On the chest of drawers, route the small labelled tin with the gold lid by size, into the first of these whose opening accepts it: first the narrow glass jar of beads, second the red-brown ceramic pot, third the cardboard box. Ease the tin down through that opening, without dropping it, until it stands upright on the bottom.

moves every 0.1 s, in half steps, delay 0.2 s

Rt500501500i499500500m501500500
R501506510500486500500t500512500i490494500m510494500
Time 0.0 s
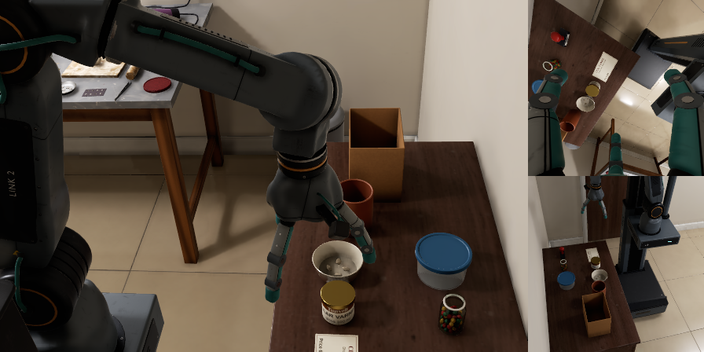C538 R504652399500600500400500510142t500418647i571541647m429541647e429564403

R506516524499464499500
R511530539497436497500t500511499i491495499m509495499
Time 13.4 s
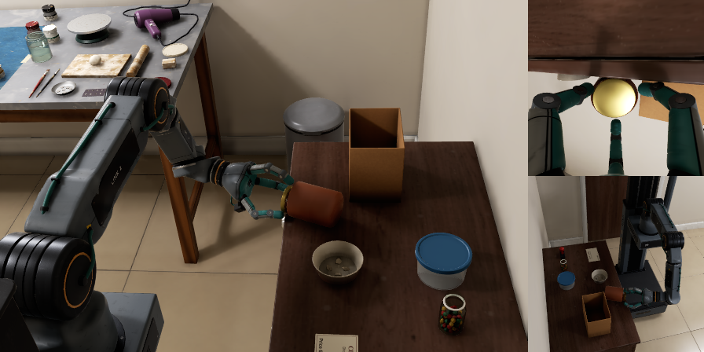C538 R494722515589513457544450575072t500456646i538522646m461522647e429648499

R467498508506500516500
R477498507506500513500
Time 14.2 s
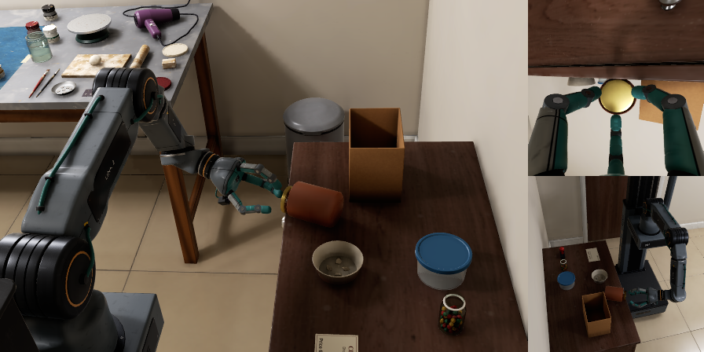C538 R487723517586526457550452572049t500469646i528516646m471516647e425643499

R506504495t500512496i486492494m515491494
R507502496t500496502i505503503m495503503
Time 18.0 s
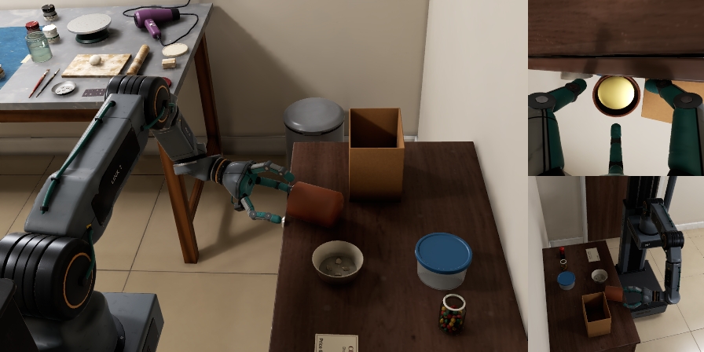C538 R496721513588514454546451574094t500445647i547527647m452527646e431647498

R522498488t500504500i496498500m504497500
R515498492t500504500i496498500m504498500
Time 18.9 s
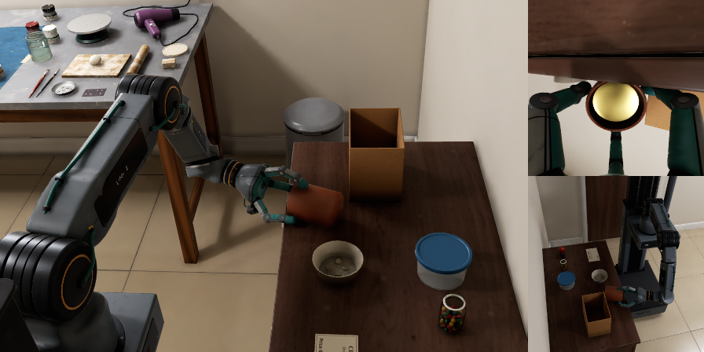C538 R502721510588514454547451573076t500453647i541523646m462522647e435646497

Rt500527493i467481489m532482488
R503494497504500504500i468482489m531482488
R504484496508498512500
R509474495512498522500
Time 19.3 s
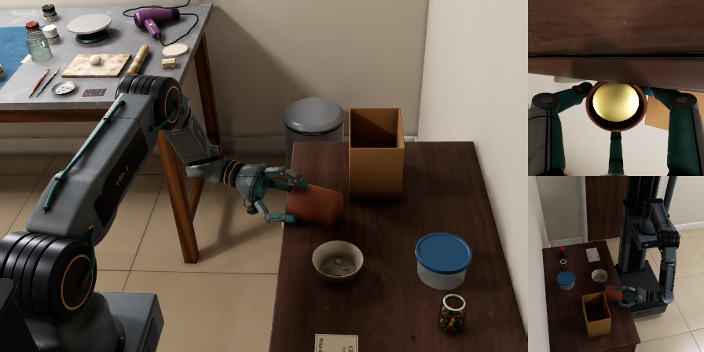C538 R502721509587514454547451573073t500455646i540523646m463521646e435646497

R513466494514498528500
R515466492516500529500
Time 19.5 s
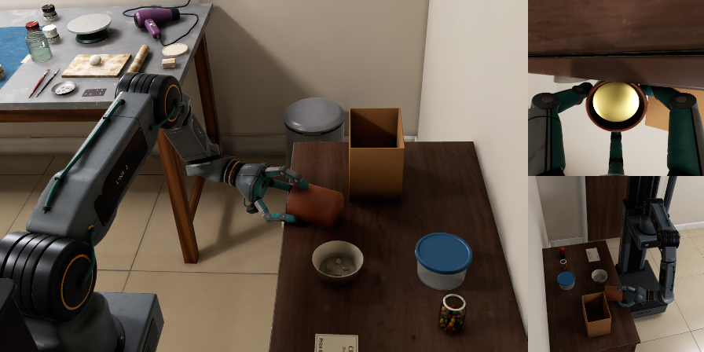C538 R503721509587516454548451573073t500455646i540523646m463521646e436644497

R515468492514500528500
R513472491513500526500
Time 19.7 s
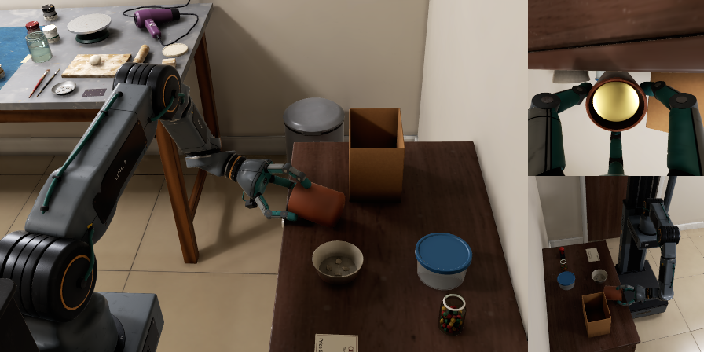C538 R503719509586524455551452571073t500455646i540523646m464521646e436638495

R512474492510500523500
R512476492509500522500
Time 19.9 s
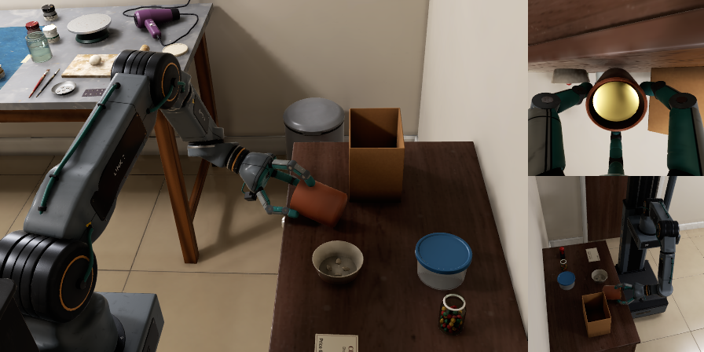C538 R505716508584534457555453569073t500455646i540523646m464521646e438631493

R513478494509500522500
R513480494509500522500
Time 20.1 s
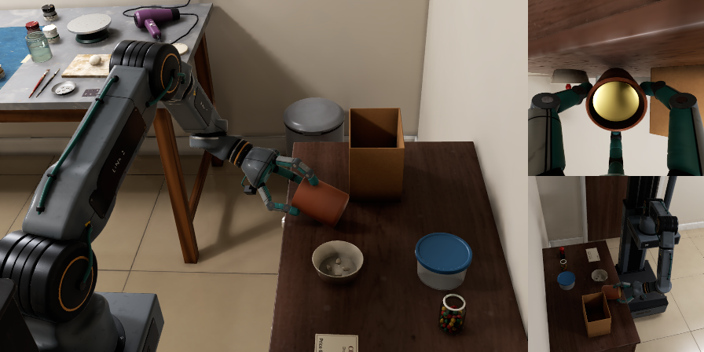C538 R506715508581541458558455568073t500455646i540523646m464521646e439625490

R513480494509500522500
R515480492509500522500
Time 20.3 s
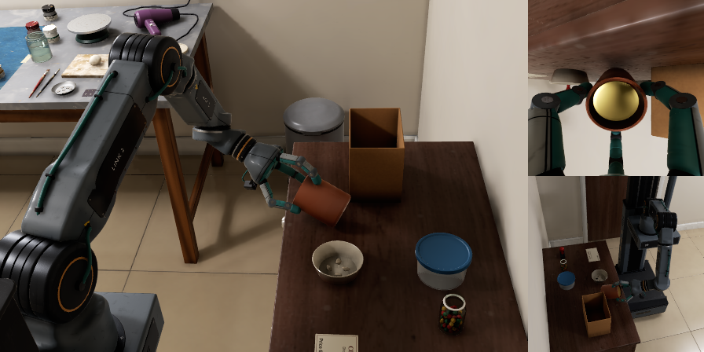C538 R507713507578547459561457567073t500455646i540523646m464521646e440621488

R513480494509500522500
R516480491512498525500
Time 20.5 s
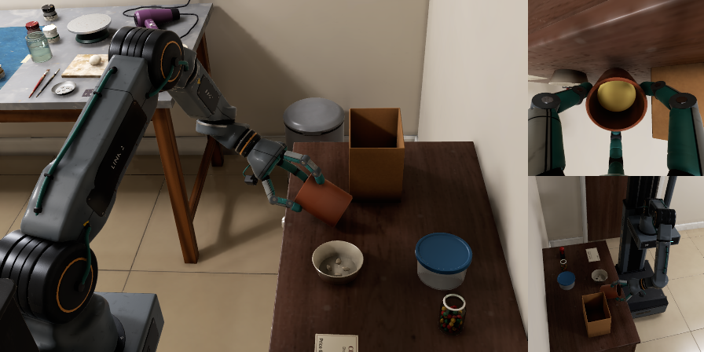C538 R508712507575553461563459565073t500455646i540523646m464521646e442618486

R519480491511498527500
R525476488514498533500
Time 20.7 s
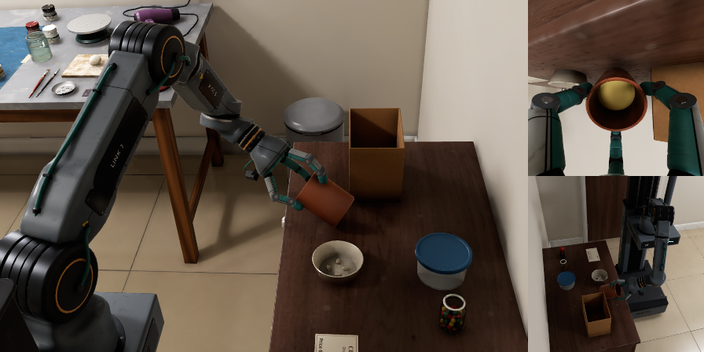C538 R509711507571559462566461564073t500455646i540523646m464521646e443614483

R530476486514496539500
R535476485516496542500
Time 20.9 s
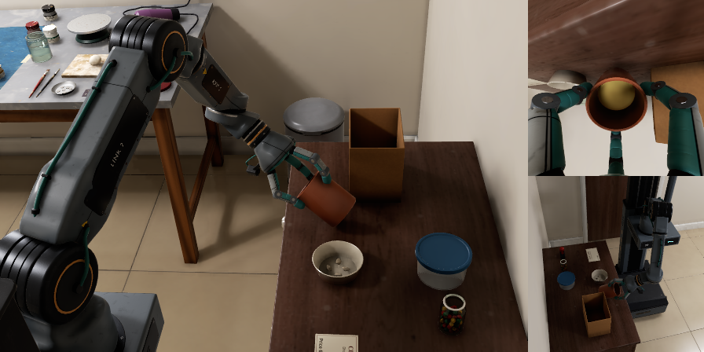C538 R510710506567566465568464563073t500455646i540523646m464521646e445611480

R538478485518496543500
R538480485518496543500
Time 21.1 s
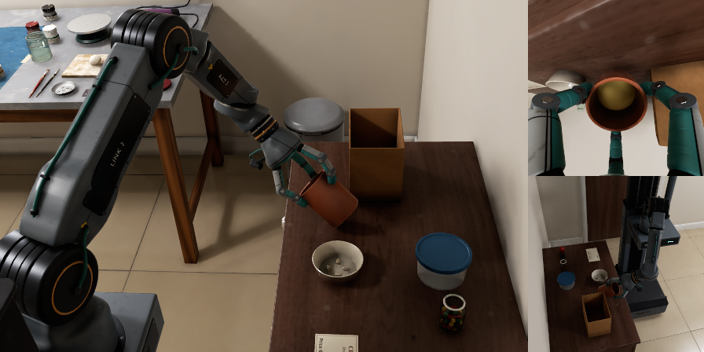C538 R512709505560574468572469563072t500455646i540523646m464521646e448607476

R538482485518494543500
R539486483519494545500
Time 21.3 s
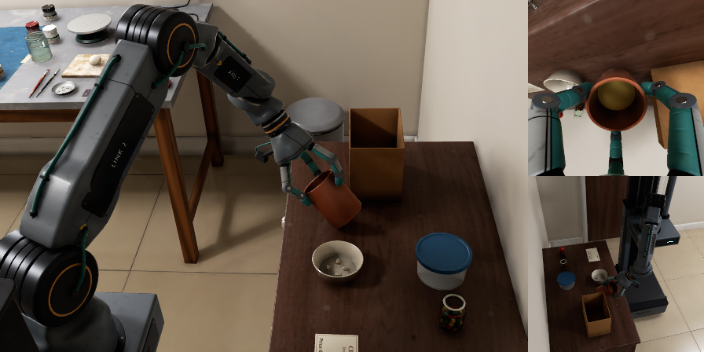C538 R515707504550582473574475562072t500455646i540523646m464521646e452604471

R540488482521494543500
R540492482521496543500
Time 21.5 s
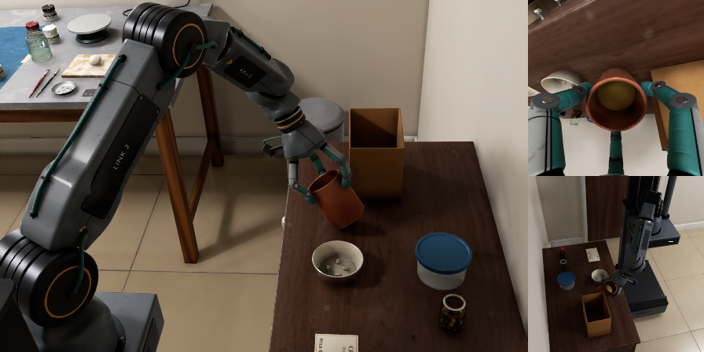C538 R518706503539589478576482562072t500455646i540523646m464521646e456602467

R539496481521496543500
R539500481521498543500
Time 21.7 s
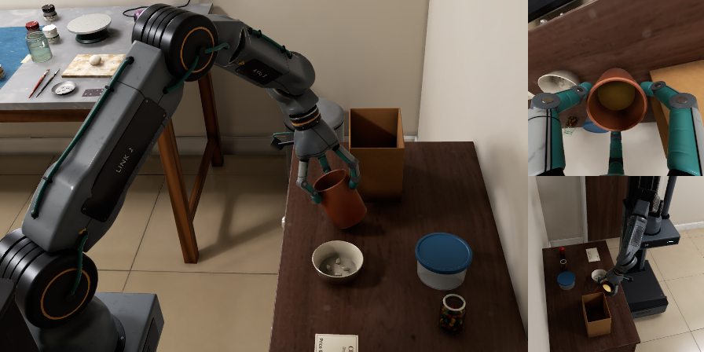C538 R521706502528595484577488562073t500455646i540523646m463521646e460602463

R539504481522498542500i468483489m530484489
R535504482521498538500
